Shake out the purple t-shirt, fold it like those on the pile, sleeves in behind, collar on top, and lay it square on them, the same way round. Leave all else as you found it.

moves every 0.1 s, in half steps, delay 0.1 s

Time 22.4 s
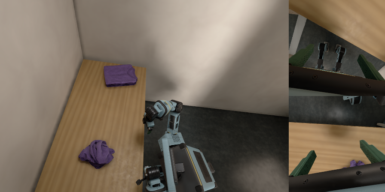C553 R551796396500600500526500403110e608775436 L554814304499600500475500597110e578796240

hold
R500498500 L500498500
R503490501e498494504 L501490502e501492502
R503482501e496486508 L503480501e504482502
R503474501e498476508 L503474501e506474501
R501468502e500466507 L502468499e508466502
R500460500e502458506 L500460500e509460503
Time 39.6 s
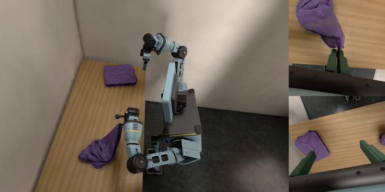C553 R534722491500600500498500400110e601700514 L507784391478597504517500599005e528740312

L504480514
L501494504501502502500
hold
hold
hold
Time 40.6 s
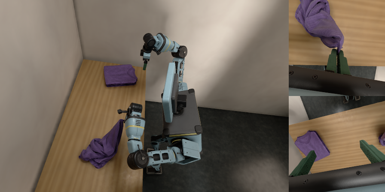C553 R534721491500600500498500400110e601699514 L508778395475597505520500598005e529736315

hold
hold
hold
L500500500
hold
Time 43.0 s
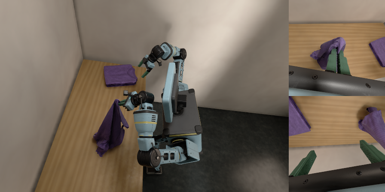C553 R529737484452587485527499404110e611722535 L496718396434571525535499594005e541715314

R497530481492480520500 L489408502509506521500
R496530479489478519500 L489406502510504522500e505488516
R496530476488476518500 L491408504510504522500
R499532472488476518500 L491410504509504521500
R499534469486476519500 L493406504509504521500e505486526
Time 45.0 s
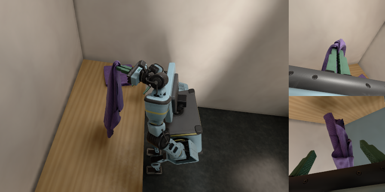C553 R528764460446542427580500440110e595796540 L491645399412518544545500589005e550701334

hold
L500500500501500502500
hold
hold
hold
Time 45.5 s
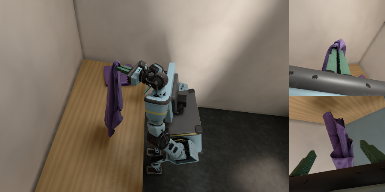C553 R528764460446542428580500440110e595796540 L491645399412517544545500590005e550701334

hold
hold
hold
hold
hold
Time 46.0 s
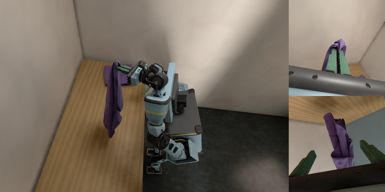C553 R528764460446542428580500440110e595796540 L491645399412517544545500589005e550701334

hold
hold
hold
hold
hold
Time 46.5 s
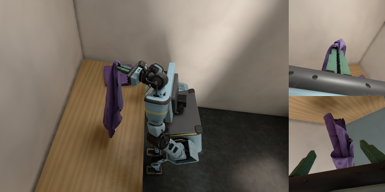C553 R528764460446542428580500440110e595796540 L491645399412517544545500589005e550701334

hold
hold
hold
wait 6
R500502500 L500500500
L500502500
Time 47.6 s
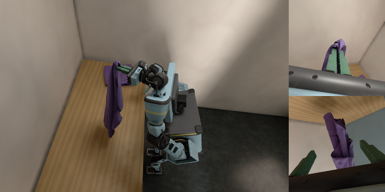C553 R528764460446542428580500440110e595796540 L491645399412517544545500589005e550701334

R500502500e502508489 L497502499e492496491
Re507508486 Le489492483
R500504500e513504484 L500502500e488488479
Re518502481 Le489488476
Re522498479 L497502499499502498500e491484475
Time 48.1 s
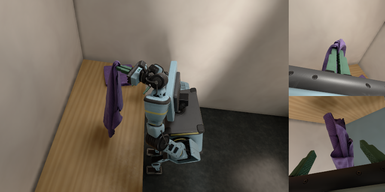C553 R528765461445542427580500440110e596798537 L490645399412517544545500590005e548700331

Re526494478 L497502499e494482476
Re528492477 Le496484476
Re528490477 Le502484477
R500500500e527486480 Le506482480
Re524486482 L500502500e510484482
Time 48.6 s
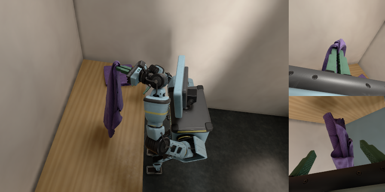C553 R528765461445542427580500440110e603796531 L490645399412518544545500589005e548694324

R500500500e521486484 Le511486488
R502500499e516488487 L500500500e511490491
R500498500e510490493 L502496499e510492493
R500498500e505494497 L502498499e505496497
L501498502501500502500
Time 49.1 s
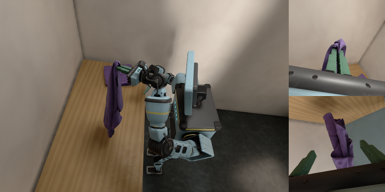C553 R528765460446542427580500440110e609793527 L491645399412518545545500589005e551691321

R500498500
hold
L504494499
hold
hold
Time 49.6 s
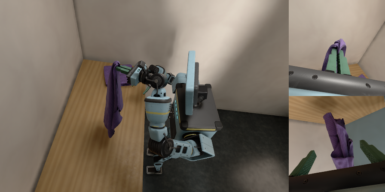C553 R528765460446542428580500440110e609793527 L490645399412517544545500589005e551691321

hold
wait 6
R500500500500500500460
R493498497500500500460 L501500497500494500500
R484496494498502501460 L498502494501488502500
R475496490499506503460 L495506489499482503500
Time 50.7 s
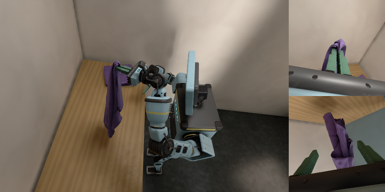C553 R527764460446542428580500440090e608793527 L490645399411517543543500590005e551691321

R468496485499506503500 L491508487499478503500
R468494480498506501500 L493508486499476503500
R470494479498506501500 L493508486499474503500
R470494477498508501500 L495506484501474502500
R472492475498508501500 L495506484501474502500
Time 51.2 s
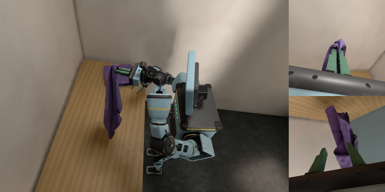C553 R519763456441541430577500436050e600792526 L488648395404515523524501597005e552689323

R475492473499506503500 L495508484499474503500
R477492472499506503500 L495508484499474503500
R480492470497508502500 L496508486499474503500e509486518
R484492468497508502500 L496508486501474504500
R490492466498506501500 L496506486502474503500
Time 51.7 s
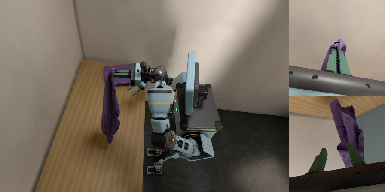C553 R512761448436538434572500430050e591793521 L487650391401514500500501600005e553686328

R492490467498506501500 L496506486501472502500
R494492466498508501500 L496508486498474501500
R497492463499510503500 L497508485498474501500
R498490461499512503500 L498506487499474503500
R499488458497512502500 L498506487499474503500
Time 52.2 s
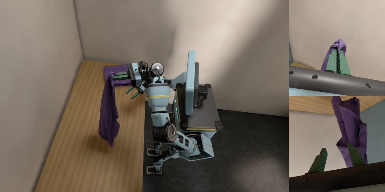C553 R510759439430537438566501425050e582795514 L485652387404512475475500597005e554684335

R498488453497512502500 L498506487498474501500
R497488452499512503500 L498506487498474501500
R499488448499512503500 L498506487499474503500
R501488447497512502500 L500508488499474503500
R501486444497512502500 L500508488498474501500
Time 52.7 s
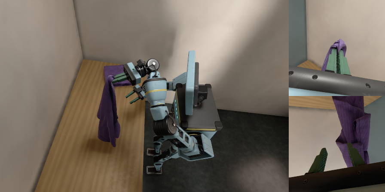C553 R509757426423534447557501418050e570797500 L485654383413510452452500588004e555684344

R500486442499512503500 L500506488498476501500
R499488441499512503500 L501506487498476501500
R502488441498512501500 L502506489498474501500
R504488452498508501500 L500506493498480501500
R503492465498506501500 L499504496500486500500
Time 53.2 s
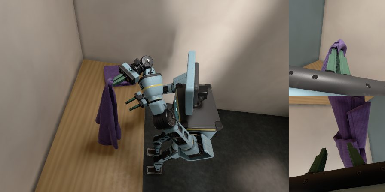C553 R509753409416531456547500412050e560796481 L485656380427509433432500574004e556685354

R502496482 L501502497500492500500
hold
R500500500
hold
hold
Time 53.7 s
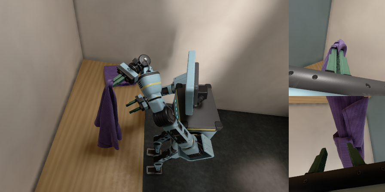C553 R510752405415531458544500410050e557795475 L485657379431509428428500569004e556686358

hold
hold
hold
hold
hold
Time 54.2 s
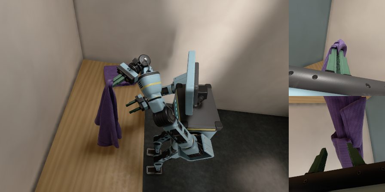C553 R510752405415531458544500410050e558796475 L485657379431509428428500569004e556686358

hold
hold
hold
hold
hold
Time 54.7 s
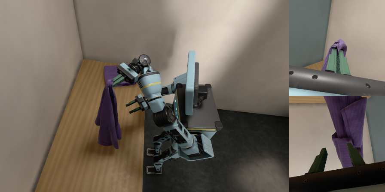C553 R510752405415531458544500410050e558796475 L485657379431509428428500569004e556686358

hold
hold
hold
hold
hold
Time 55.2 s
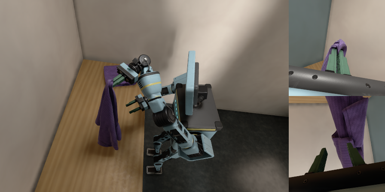C553 R510752405415531458544500410050e558796475 L485657379431509428428500569004e556686358

hold
hold
hold
hold
hold
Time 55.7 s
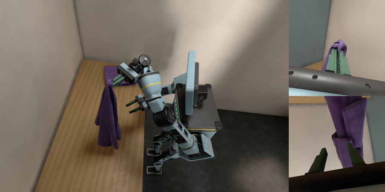C553 R510752405415531458544500410050e558796475 L485657379431509428428500569004e556686358

hold
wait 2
R499496496501504502500
R498494489501510502500
R498490482498516501500
R499488477498518501500
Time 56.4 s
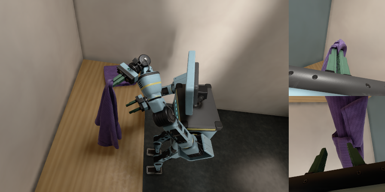C553 R509751404413530461541501409050e556795472 L485657380431509428428500569004e556686358

R498486475499520503500
R497486478499522503500
R499486477499522503500
R499484477499520503500
R499484477499520503500
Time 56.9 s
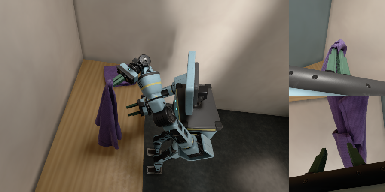C553 R509748397406528479523501403050e552790458 L485657379431509428428500569004e556686358

R500486478499520503500
R500490481498516501500
R501492487498512501500
R501496494
hold
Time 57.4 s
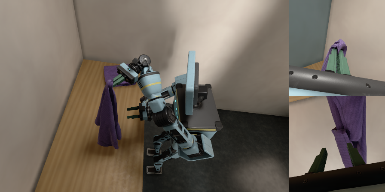C553 R509744392404526494506500400050e550785447 L485657379431509428428500569004e556686358

hold
hold
hold
R492496496501504502510
R485492488499508503500
R479488483499512503500
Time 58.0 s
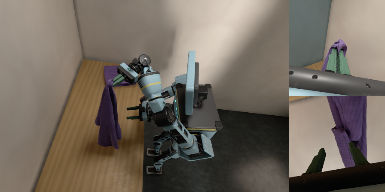C553 R507744391403525497504500400060e550784446 L485657379431509428428500569004e556686358

R472484480501514504500
R470482477501516504500
R471484478501516504500
R477488484501512504500
R485492488499508503500
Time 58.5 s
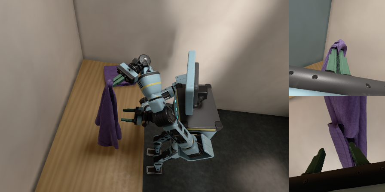C553 R500740385403521510489500401060e549778438 L485657379431509428428500569004e556686358

R493494493
hold
R500500500500500500500
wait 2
R494500502
R487500502
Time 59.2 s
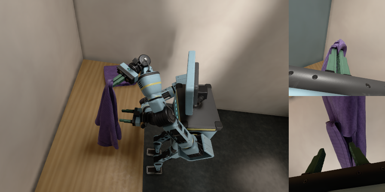C553 R498739384403520513487500401060e548776436 L485657379431509428428500569004e556686358

R478502503
R473502503
R472502504
R472502504
R474502508
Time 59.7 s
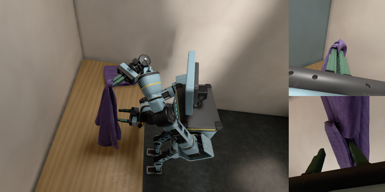C553 R492739385403521513487500401060e548776437 L485657379431509428428500569004e556686358

R477502513e492496517
R487504520
R498504526
R502504525
R504506524
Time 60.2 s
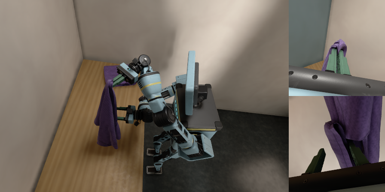C553 R487740389403520513487500401060e547776442 L485657379431509428428500569004e556686358

R505514518
R506522513
R505522508
R505518504
R503510501
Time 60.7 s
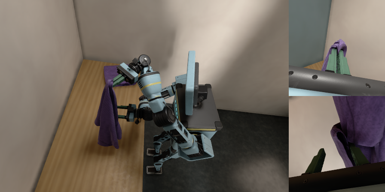C553 R489744394403521513487500401060e548780446 L485657379431509428428500569004e556686358

hold
hold
hold
hold
hold
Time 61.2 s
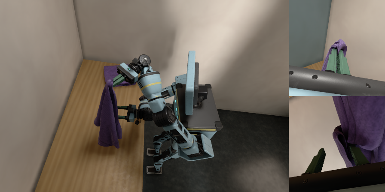C553 R489745394403520513487500401060e548781447 L485657379431509428428500569004e556686358

hold
hold
hold
hold
hold
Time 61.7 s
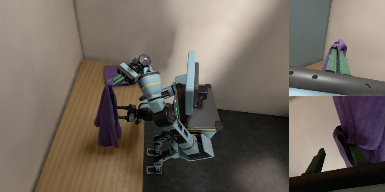C553 R489745394403520513487500401060e548781447 L485657379431509428428500569004e556686358

hold
hold
hold
hold
R502498506
R502496513
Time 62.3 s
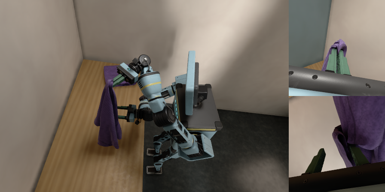C553 R489745394403520513487500401060e548781447 L485657379431509428428500569004e556686358

R500496519
R501498523
R504502524
R503508522
R501514516
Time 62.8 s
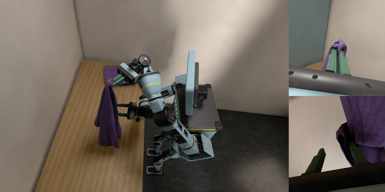C553 R490745399403520513487500401060e548783450 L485657379431509428428500569004e556686358

R501518509e504508517
R499518503
R500514500
hold
R500502500
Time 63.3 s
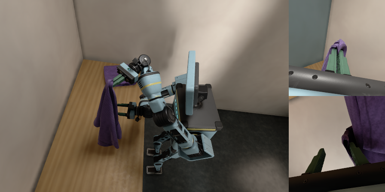C553 R490749401403520513487500401060e549785454 L485657379431509428428500569004e556686358

hold
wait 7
R499500498500500500460
R497500495500500500460
R493498493500500500460
R492498491500500500460
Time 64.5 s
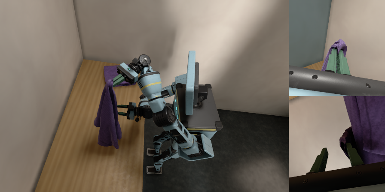C553 R489749401403521513487500401039e549785454 L485657379431509428428500569004e556686358

R493500490500500500468
R493500490
R495498492
R494498494
hold
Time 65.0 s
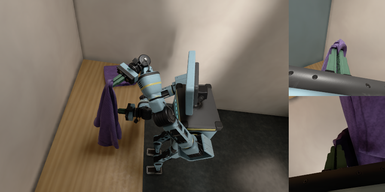C553 R487749398403521513487500401003e549784451 L485657379431509428428500569004e556686358

hold
hold
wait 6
R504496517506498498500 L502500499500504500500
R509492535512496497500 L503502498502508499500e501490476
R511486553517492493500 L502502496505510497500
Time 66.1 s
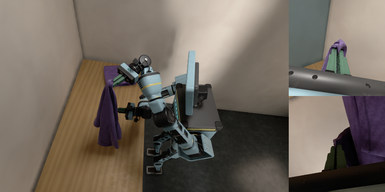C553 R488748401403521513488503401003e549784452 L485657379430509430429500571004e556686357

R512480566522490493500e488488563 L503504498504514495500
R513476571524490494500 L502506496506516494500
R512476566524490494500 L501506494506516494500
R515474562525490491500 L501506494504516495500
R514472558525490491500 L502506496504516495500
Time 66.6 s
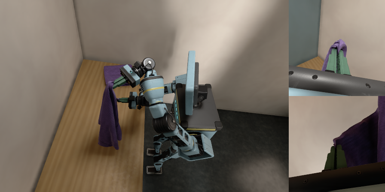C553 R491743418404525508498525403003e546781468 L486658378421516441440500580004e555684347

R511470557524488494500 L503506498504516495500
R510468556524488494500e496468555 L505506497503516493500
R511466553524490494500e496464553 L504506495503518493500
R511464550524490494500e497464547 L502504496506518494500
R510462548524488494500e498464544 L502506496503516493500
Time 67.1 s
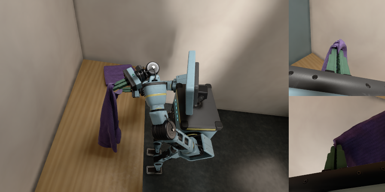C553 R495733434405530504511546412003e545773483 L487660377414522455454500589004e554685337

R507458548524486494500 L502506496503516493500
R506456546523488495500 L503504498503516493500
R505454544524488496500 L504504495503518493500
R504452538526486495500e505440552 L504506495503518493500
R503450537526486495500e512424566 L504506495503516493500
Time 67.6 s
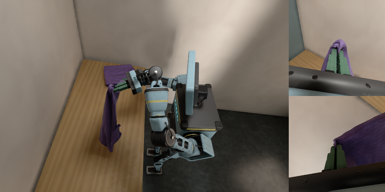C553 R497721446406535500524564427003e545763494 L487662376409529470469500595004e553687329

R501450535524486496500e520420566 L503504498501516494500
R501448535524486496500e526420562 L503504498501516494500
R501446531524486496500e530420552 L504506495501516494500
R500442526524486496500e534420545 L504504495501518494500
R501444523523486495500e531430532 L502506496502518492500
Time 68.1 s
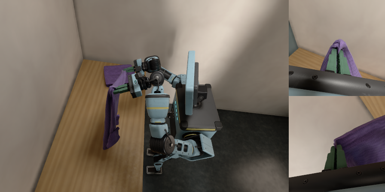C553 R497707456408539496535578448003e551741511 L488663375408535484483500599004e552689322

R499442524524484496500 L502506496502516492500
R495444522524484496500 L502508496500516493500
R495440518522486497500 L503506498501516494500
R496438512522486497500 L504504495501516494500
R494438509525484498500 L504504495500518493500
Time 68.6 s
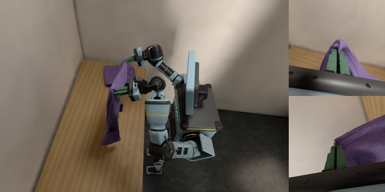C553 R496691461410544492544585471003e555726515 L489665374409541499499500600004e551692316

R493438504525484498500 L505504497500518493500
R494438502523484499500 L505506497498516494500
R494438502523484499500 L504506495498516494500e504504481
R494440502521486498500 L502504496500516493500
R496450501518488498500 L504502495501514494500
